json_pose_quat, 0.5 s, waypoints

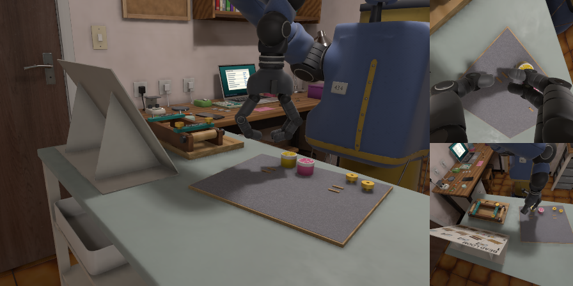R 652 49 81, 0 -1 -100, -79 62 -1, 25, tips 0 -24 158, 15 22 160, -15 23 160. Base. Camera 1281 591 319, -62 -73 -29, -76 64 0
{"arm": {"position": [0.652, 0.049, 0.081], "rotation": [0.003, 0.437, -0.899, 0.006], "gripper": 0.025, "thumb": [0.000, -0.024, 0.158], "index": [0.015, 0.022, 0.160], "middle": [-0.015, 0.023, 0.160]}, "base": [0.000, 0.000, 0.000]}

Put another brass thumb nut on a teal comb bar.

{"arm": {"position": [0.600, 0.190, 0.060], "rotation": [0.001, 0.687, -0.727, 0.002], "thumb": [0.000, -0.025, 0.158]}}
